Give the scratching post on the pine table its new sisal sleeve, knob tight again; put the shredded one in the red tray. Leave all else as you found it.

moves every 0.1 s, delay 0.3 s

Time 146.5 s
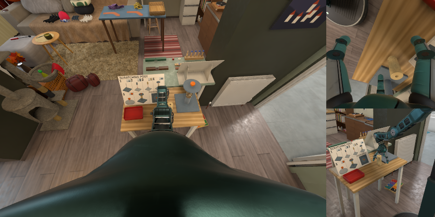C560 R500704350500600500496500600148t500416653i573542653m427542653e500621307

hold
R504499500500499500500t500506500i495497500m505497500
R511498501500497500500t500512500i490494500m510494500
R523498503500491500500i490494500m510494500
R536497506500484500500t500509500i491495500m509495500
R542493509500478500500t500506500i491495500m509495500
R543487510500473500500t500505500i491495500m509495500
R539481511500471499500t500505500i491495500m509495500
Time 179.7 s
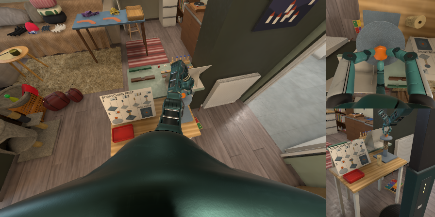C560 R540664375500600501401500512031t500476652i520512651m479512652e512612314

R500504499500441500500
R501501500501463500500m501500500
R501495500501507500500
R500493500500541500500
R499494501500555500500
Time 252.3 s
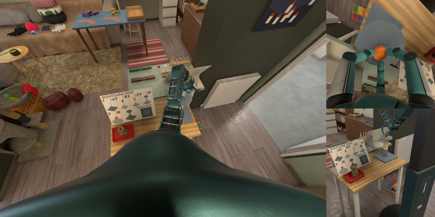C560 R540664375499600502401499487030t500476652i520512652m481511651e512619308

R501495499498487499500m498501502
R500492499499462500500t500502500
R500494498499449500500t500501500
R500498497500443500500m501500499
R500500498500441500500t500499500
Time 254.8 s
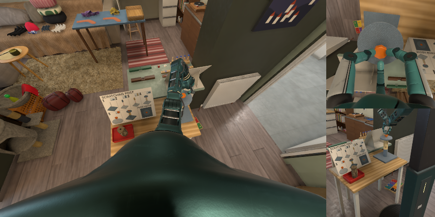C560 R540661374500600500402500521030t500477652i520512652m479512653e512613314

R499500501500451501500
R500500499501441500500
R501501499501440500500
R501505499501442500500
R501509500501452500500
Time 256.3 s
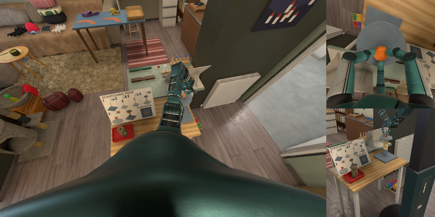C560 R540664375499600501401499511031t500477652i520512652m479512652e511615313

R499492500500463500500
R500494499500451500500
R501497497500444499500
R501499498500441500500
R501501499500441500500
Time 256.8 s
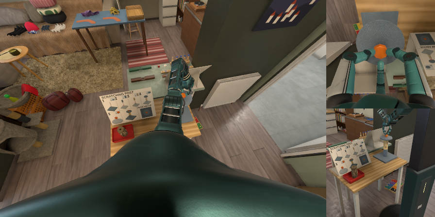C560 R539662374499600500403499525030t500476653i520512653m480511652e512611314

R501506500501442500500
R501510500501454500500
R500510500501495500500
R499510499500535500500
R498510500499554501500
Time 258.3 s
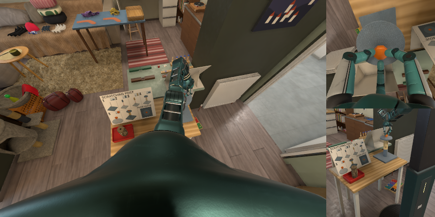C560 R540664375499600501413499549029t500476652i518510652m480512652e513605319

R501499497500441500500i496498497
R502502499500441500500
R501507500500442500500
R501510501501458500500
R500510500501499500500
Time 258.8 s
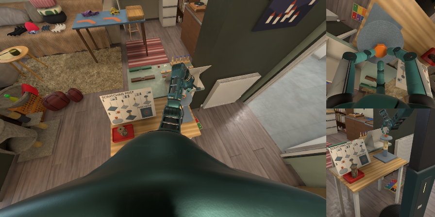C560 R539662375499600500408499461031t500477652i522513653m480512652e512622306

R499508499500537500500
R498508499499556500500
R498508501499561500500
R498508501499561500500i501500502m501499500
R498507501499560500500
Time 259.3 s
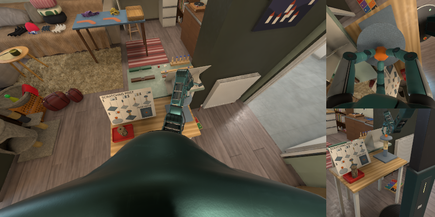C560 R540664375500600500426500433030t500477652i520512651m479512652e512626302

R499505501499556500500t500500501
R499503502499548499500i501500503m501499501
R500499502499516499500
R500495501499481499500
R500493499500460499500
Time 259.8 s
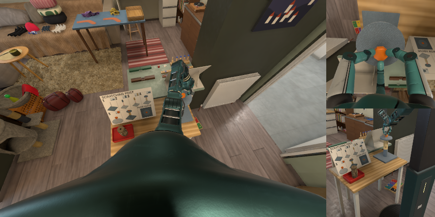C560 R540664375499600501406498533030t500476652i520511651m479512652e512610317

R500495498500449499500
R500498497500443499500i500500499
R500499498500441500500m499500499
R501502499500441500500
R501507500500442500500t500500499i500500499
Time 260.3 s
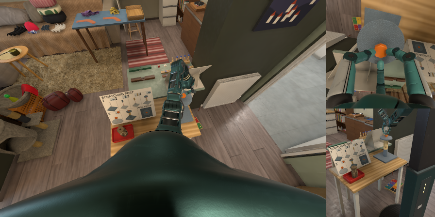C560 R539662375499600500400499501030t500477653i521512654m480511653e511616310

R501510500501461500500
R501509500501504500500
R499508499500540500500
R498508500499556501500
R498508501499561501500
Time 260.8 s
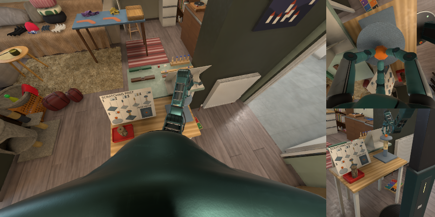C560 R540664374500600500443500418030t500477652i520512652m480512652e514627299

R499508502499562500500i501501502
R499507502499560499500m501500501
R499505501499555499500t500500501
R499503502499545499500i501501503
R500499502499512499500
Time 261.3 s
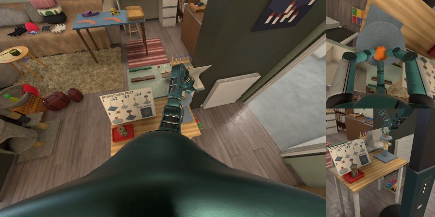C560 R540664375499600501400499495030t500477652i520512651m480512652e512617310

R500494501499479499500
R500493498499470499500
R500495497500483499500i500500499
R500498498i499499499
hold
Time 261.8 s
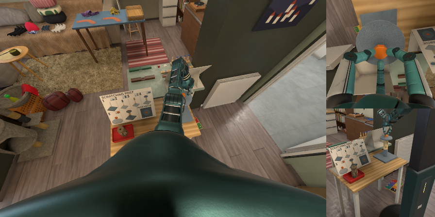C560 R539663375499600500407499536031t500477653i521512654m480512653e512609316

Rt500500499
hold
hold
hold
R500500500
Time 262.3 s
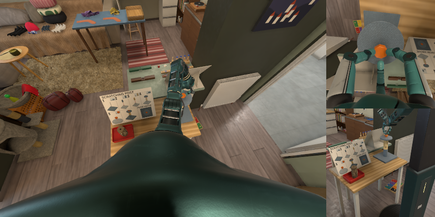C560 R539662375500600500402500522030t500477653i520512653m480512653e511612314

hold
hold
R500500500500475501500
R499501499500450501500
R500501497500441500500
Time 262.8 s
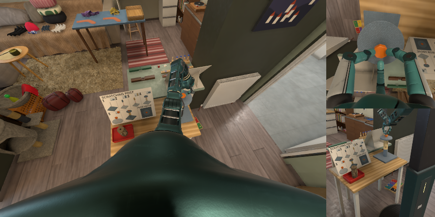C560 R540662375500600500402500522030t500477652i520512653m480511653e511612314

R501500498501441499500
R501504499501442499500
R501509500500451500500
R501510501500490500500
R500509500500532500500
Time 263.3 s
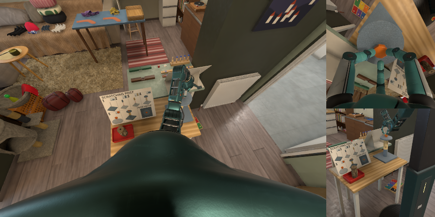C560 R539662375499600500416499445030t500477652i520512653m480511653e512624303

R499509500500554501500
R499509501500560500500
R500508502499561500500
R500507501498561500500m499501501
R501506501498557499500t500501501
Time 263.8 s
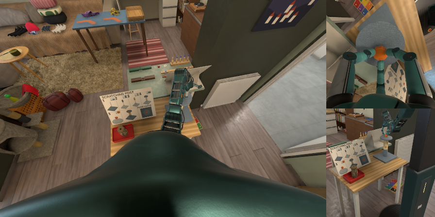C560 R540665375499600501415500447030t500476652i520511652m480511652e512624304

R501504501498551499500m498501501
R501500500498523499500
R500496499499487499500i500500499m498501501
R500492499500464500500
R500494498500451500500m501500500
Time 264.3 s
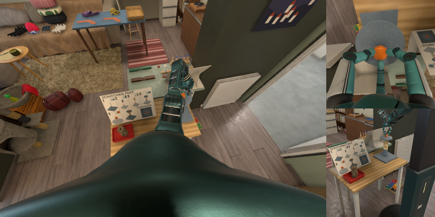C560 R540665375499600501411499546030t500476653i521512653m481511652e513606318

R500497498500443499500
R500500498500440499500
R501501499500441500500
R501506500500443500500
R502510500501455500500
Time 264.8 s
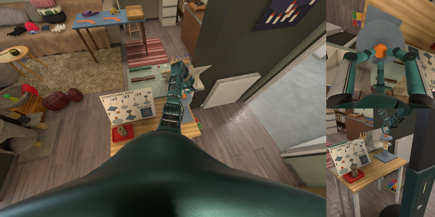C560 R539662375499600500401499484030t500477653i521512652m480512653e511619308

R501510499501495500500
R500508499500535500500
R499508499499554500500t500500499i500500501
R499508500498560500500t500500499
R500508500498562500500
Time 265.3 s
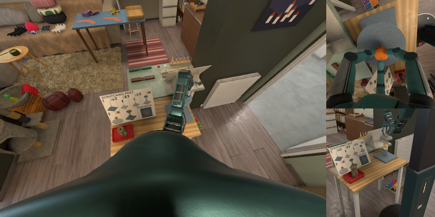C560 R540664375500600501439500421030t500477653i520512652m480512653e513627300

R500507500499561500500m499501501
R500505499498556499500i499499501
R499504500498549499500
R499500500498520499500
R499495499499484499500
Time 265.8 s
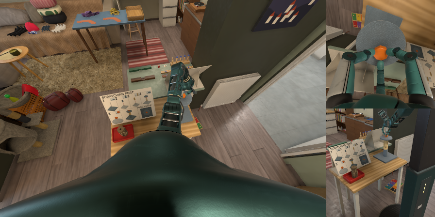C560 R540665375499600502401499513030t500476652i521512652m481511652e512615313

R500492499499462499500t500502500
R500494498499450500500t500501500
R500497498500443500500
R501500498500441500500
R501502499500441499500
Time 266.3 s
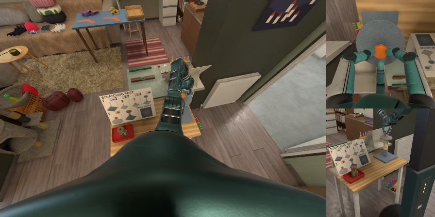C560 R539663374499600500403499523030t500477652i520512653m480512653e511612313

R501506500501443500500
R501510500501458500500
R500510499500499500500
R499509499500537500500
R498509500500556501500i502501500
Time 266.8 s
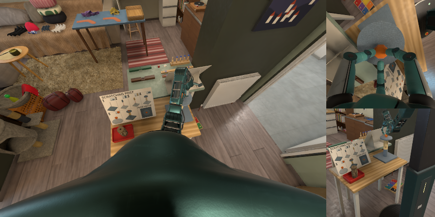C560 R539663375500600500433499426030t500477652i520511653m480512653e513626301

R498509500499561501500t500499500i502501501m501499499
R498509501499561500500i503502501
R498507501499560500500i503501502
R498506501499556500500
R499504501498547499500i503501503
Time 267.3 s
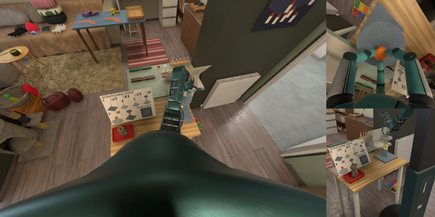C560 R540665375499600501404499472029t500477652i519511651m479512653e511621307

R499499501498516499500
R500495500499482499500
R500492499500460500500t500501500
R500494497500449500500i499499499
R500497497500443500500i498499499
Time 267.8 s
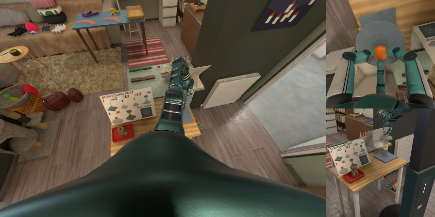C560 R539664375499600500412499548032t500476652i521512653m480512652e513605319

R501500498500441500500m500500501
R501502500501441499500
R501507500501443500500
R501510500500461500500
R500510499500503500500
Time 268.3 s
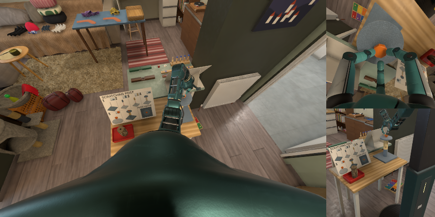C560 R539662375499600500409499459031t500477652i521512653m480512652e512622306

R499508499500540500500
R499508500499557500500
R499508500499561500500
R499508500499562500500
R499507500499560500500
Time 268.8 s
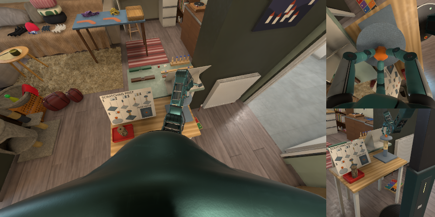C560 R540665375500600501424500435030t500476652i520512652m480512653e512626302

R499505501498555500500
R499503501498545500500
R499499501499513499500t500501500i499499501
R499494500499480499500m499501500
R499492499499470499500
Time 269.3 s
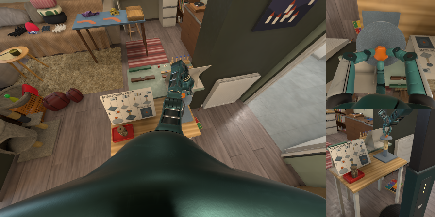C560 R540665375499600501406499535031t500476652i521512652m480511652e512609317

R500494498500482499500
hold
R501500499i500500499
R501500500499500500500
hold
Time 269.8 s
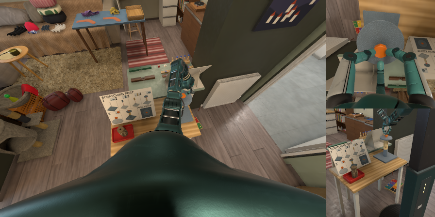C560 R540662375500600500402500522030t500477652i520511653m479512652e512612313

hold
R499501500501476500500
R499501500501451501500
R500501498500441500500
R501500499500440500500
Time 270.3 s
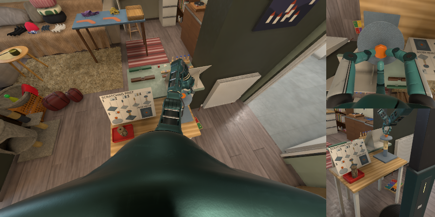C560 R540662374500600500402500521030t500477652i520511652m479512652e511612313

R500505500500442500500
R501509501501452500500
R501510500501491500500
R500510499500531500500i501501501
R498509500500553501500m501500500
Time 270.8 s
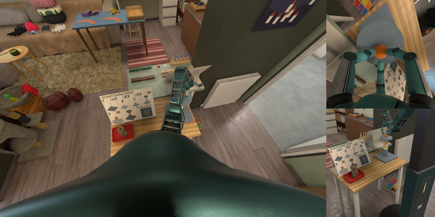C560 R539663375500600499430499429030t500477652i520511652m479512652e513625301

R497509500499560501500i504502503
R497509501499561500500i505503504
R498508502499561500500i506503504
R498507501499556500500t500499500i506504505
R499505501499550499500i507504505
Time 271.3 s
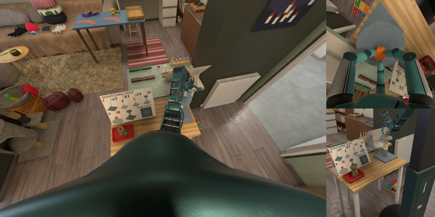C560 R540665375499600501406499467028t500477652i517510650m479512652e511622307

R499502501499525499500i508505505
R499498501499491499500i509505505
R499494500500467499500i509505505
R499495498500453500500t500501500
R500497497500445500500i499499499
